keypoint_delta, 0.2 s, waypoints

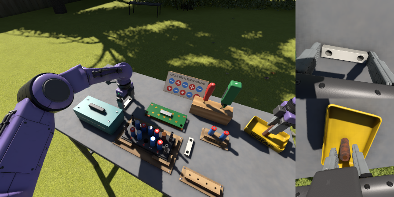R 553 504 315, 0 100 0, 45 0 89, 31. L -118 556 516, 0 100 0, 45 0 89, 94. Base. Head 3 45. Camera 571, 0 71 70, 100 0 0

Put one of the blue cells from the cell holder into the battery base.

R499472500500500500500501500 L500500500500499500500500500 B500500500
